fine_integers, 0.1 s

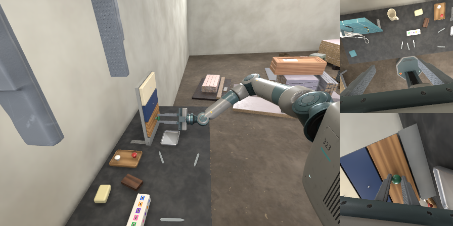R 704 -535 110, 100 0 1, 1 50 -87, 29. L 561 199 625, 0 0 -100, 0 -100 0, 128. Base. Camera 449 355 691, 18 -84 -51, -98 -16 -8
70405,-53489,10962,-8140,14072,-8228,2886,56065,19949,62477,-31413,-22,17,12800,0,0,0

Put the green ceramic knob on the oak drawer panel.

70501,-53572,10919,-4662,15173,-4751,2264,56050,19952,62483,-31423,-24,-2,12800,13,0,-2
